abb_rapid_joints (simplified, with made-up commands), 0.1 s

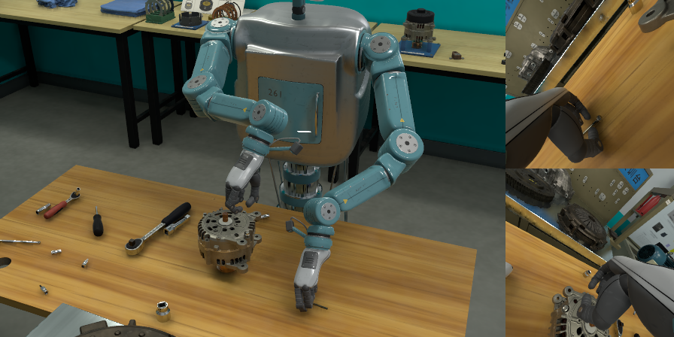R joints 83 -9 -72 59 30 -94 81, 604 48 205, 0 0 -100, 93 -37 0, 5, tips 18 32 107, 18 62 108, 6 43 74. L joints 58 26 -66 65 25 -54 45, 635 223 -1, 0 12 -99, -100 0 0, 9, tips 17 -29 107, 17 -64 108, 6 -43 74. Torso joints 287. Base. Camera 1671 512 958, -81 -33 -48, -38 93 -1
T_ROB_R: MoveAbsJ [83.1,-9.2,-72.0,58.9,29.8,-94.2,81.0], v10, fine, tool0;
T_ROB_R: g_MoveTo 5.3;
T_ROB_R: Set_thumb [18.1,32.3,106.7];
T_ROB_R: Set_index [18.2,61.9,108.0];
T_ROB_R: Set_middle [6.0,43.3,73.8];
T_ROB_L: MoveAbsJ [58.2,26.1,-65.9,65.2,24.8,-54.3,45.5], v10, fine, tool0;
T_ROB_L: g_MoveTo 9.4;
T_ROB_L: Set_thumb [17.2,-29.4,106.8];
T_ROB_L: Set_index [17.5,-64.4,108.2];
T_ROB_L: Set_middle [6.3,-43.2,73.5];
Set_torso [287.2];
Set_base [0.0,0.0,0.0];

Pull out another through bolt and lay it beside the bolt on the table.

T_ROB_R: g_MoveTo 5.6;
T_ROB_R: Set_thumb [18.2,32.2,106.8];
T_ROB_R: Set_index [18.1,62.1,108.0];
T_ROB_R: Set_middle [5.7,43.0,73.6];
T_ROB_L: MoveAbsJ [58.4,26.5,-65.7,66.2,25.1,-55.1,45.4], v40, fine, tool0;
T_ROB_L: g_MoveTo 10.0;
T_ROB_L: Set_thumb [17.1,-29.3,106.8];
T_ROB_L: Set_index [17.1,-64.2,108.0];
T_ROB_L: Set_middle [6.3,-43.3,73.9];
Set_base [-0.1,-0.1,0.0];
